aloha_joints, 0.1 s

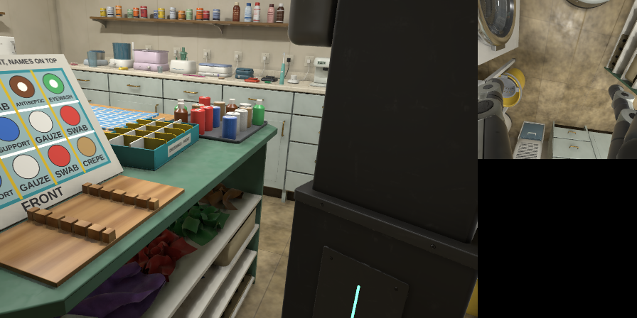R joints 16 45 30 106 -46 44 -96, 588 74 980, 0 1 -100, -49 87 0, 152, tips 0 -93 176, 30 125 157, 0 90 178, -30 125 157. Torso joints 911. Base. Camera -543 -109 1109, 72 62 -33, 66 -75 5
[0.280, 0.791, 0.528, 1.847, -0.809, 0.773, -1.672, 1.00, 0.000, -0.093, 0.176, 0.030, 0.125, 0.157, 0.000, 0.090, 0.178, -0.030, 0.125, 0.157, 0.911, 0.000, 0.000, 0.000]

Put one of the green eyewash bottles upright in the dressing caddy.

[0.275, 0.793, 0.526, 1.844, -0.811, 0.776, -1.669, 1.00, 0.000, -0.092, 0.176, 0.030, 0.124, 0.157, 0.000, 0.090, 0.178, -0.030, 0.125, 0.157, 0.911, 0.028, 0.001, 0.073]
